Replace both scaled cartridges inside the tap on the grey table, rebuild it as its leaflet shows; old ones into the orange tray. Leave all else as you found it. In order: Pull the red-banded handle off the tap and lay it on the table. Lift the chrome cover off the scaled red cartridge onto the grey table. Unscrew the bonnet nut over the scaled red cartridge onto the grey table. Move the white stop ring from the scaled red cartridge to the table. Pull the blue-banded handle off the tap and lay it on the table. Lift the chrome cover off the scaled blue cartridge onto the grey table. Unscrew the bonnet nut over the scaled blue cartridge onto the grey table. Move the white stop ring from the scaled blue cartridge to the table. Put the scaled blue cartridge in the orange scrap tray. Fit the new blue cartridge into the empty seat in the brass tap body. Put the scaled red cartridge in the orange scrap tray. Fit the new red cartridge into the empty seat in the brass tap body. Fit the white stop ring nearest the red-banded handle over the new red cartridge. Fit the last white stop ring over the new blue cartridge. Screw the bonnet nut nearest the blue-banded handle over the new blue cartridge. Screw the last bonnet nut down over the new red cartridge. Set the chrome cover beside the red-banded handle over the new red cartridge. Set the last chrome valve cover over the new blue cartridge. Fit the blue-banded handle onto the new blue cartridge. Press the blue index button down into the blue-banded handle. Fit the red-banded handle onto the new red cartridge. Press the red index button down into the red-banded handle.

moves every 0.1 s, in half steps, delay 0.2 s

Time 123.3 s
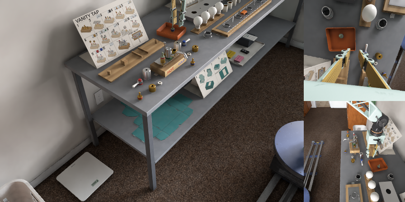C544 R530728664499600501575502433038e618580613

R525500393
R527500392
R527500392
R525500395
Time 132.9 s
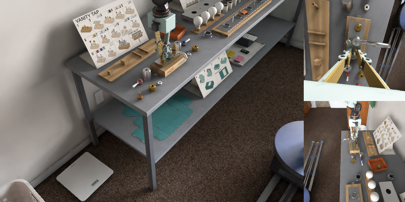C544 R504734589500600500575500433024e600584571

R500502500500500500493
R500502500500500500504
hold
hold
hold
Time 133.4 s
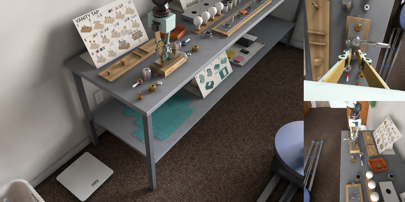C544 R504734589500600500575500433023e600584571

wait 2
R500484500
R501464502
R502434506
R501416512
R505402530
R506404550
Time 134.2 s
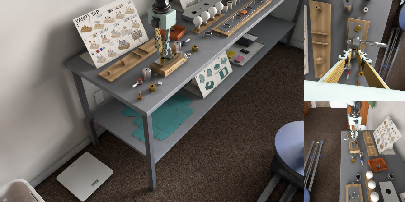C544 R504727589499600500575501433023e602580571

R510428576
R514458598
R514482611
R515496614
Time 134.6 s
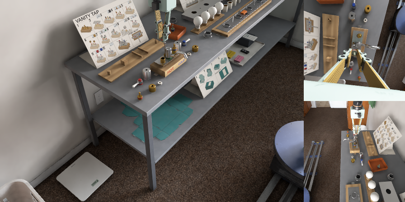C544 R505709599499600500575501433023e609572575

R513500615
R515502614
R517500614
R517500614
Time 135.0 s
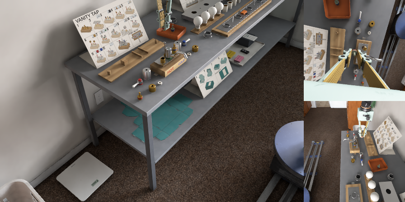C544 R508706623500600499575499434023e611575589

R517502614
R515502614
R515502614
R514504613
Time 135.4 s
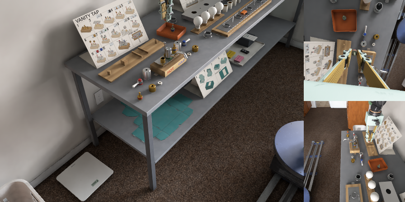C544 R511706647500600499575499434023e612580602

R513522607
R512544599
R511574578
R508594556
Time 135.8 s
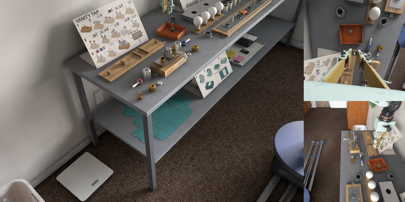C544 R514708670500600499575499434023e613590616

R503606532
R501602518
R500580506
R500552500
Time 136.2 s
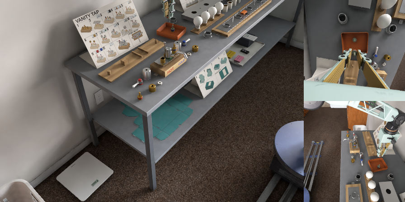C544 R516725683501600499575499433023e611604625

R499522498
hold
hold
hold
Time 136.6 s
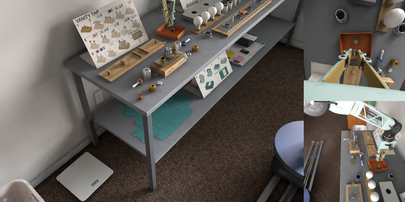C544 R516738684500600500575500433023e609609626

R500520500
R500542500
R500560500
R500560500
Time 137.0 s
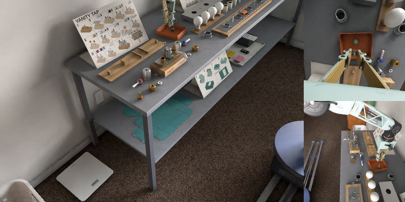C544 R516739684500600500575500433023e609609626

R500544500
R500528500501500502514
R500510500
R500502500500500500500
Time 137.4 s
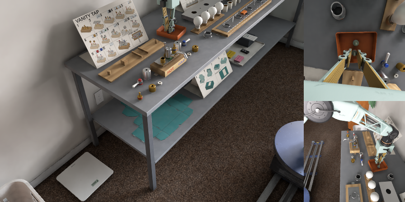C544 R516750684500600500575500433023e607616628

hold
hold
hold
hold
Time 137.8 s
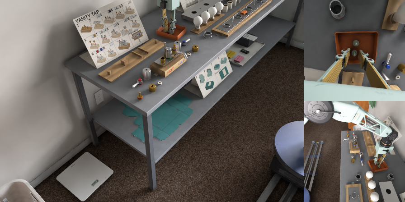C544 R516752684500600500575500433038e607617628

hold
R500478500
R500454500
R499422498
R498406494
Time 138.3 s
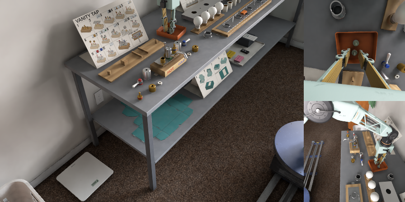C544 R516747684500600500575500433038e607614627

R493398477
R487404456
R479432429
R473458408
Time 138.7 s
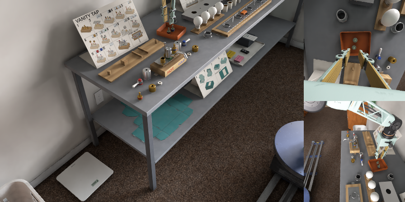C544 R515730681499600500575501433038e610604624

R469484396
R468496393
R468500393
R468500393
